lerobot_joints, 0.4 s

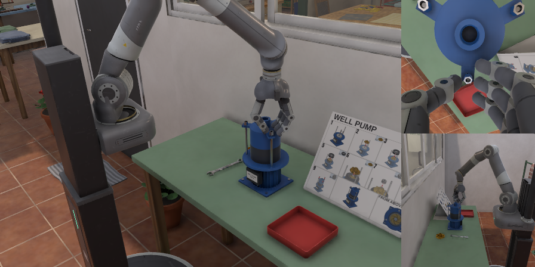R joints 32 25 -3 106 -14 57 -27, 485 -297 270, -1 0 -100, 91 -41 -1, 18, tips 0 -22 176, 30 19 178, 0 19 178, -30 19 178. Torso joints 838. Camera -330 -1245 891, 44 78 -45, 85 -53 -8
{"j1.pos": 32.2, "j2.pos": 25.1, "j3.pos": -3.3, "j4.pos": 106.4, "j5.pos": -13.6, "j6.pos": 57.1, "j7.pos": -27.3, "grip.pos": 12, "thumb_x.pos": 0.0, "thumb_y.pos": -21.8, "thumb_z.pos": 175.7, "index_x.pos": 30.3, "index_y.pos": 19.1, "index_z.pos": 178.0, "middle_x.pos": 0.0, "middle_y.pos": 19.4, "middle_z.pos": 177.7, "ring_x.pos": -30.3, "ring_y.pos": 18.8, "ring_z.pos": 177.7, "t1.pos": 838.1}

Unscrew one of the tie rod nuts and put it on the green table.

{"j1.pos": 24.8, "j2.pos": 25.4, "j3.pos": -12.2, "j4.pos": 106.6, "j5.pos": -8.4, "j6.pos": 57.0, "j7.pos": 17.5, "grip.pos": 12, "thumb_x.pos": 0.0, "thumb_y.pos": -21.2, "thumb_z.pos": 175.1, "index_x.pos": 30.3, "index_y.pos": 19.8, "index_z.pos": 178.3, "middle_x.pos": 0.0, "middle_y.pos": 19.5, "middle_z.pos": 177.7, "ring_x.pos": -30.3, "ring_y.pos": 18.6, "ring_z.pos": 177.7, "t1.pos": 838.5}
